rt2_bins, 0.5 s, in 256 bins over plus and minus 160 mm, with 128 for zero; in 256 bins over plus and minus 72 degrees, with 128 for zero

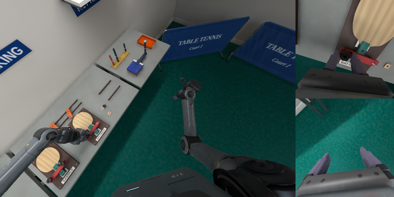R 473 -355 95, 17 9 -98, 37 -93 -2, 94. L 330 431 72, 0 0 -100, 83 -55 0, 42. Base. Camera 214 -14 864, 35 -9 -93, -24 -97 0

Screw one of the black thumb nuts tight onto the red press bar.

0 128 128 128 128 128 128 0 128 128 128 128 128 229 142 128 128 128
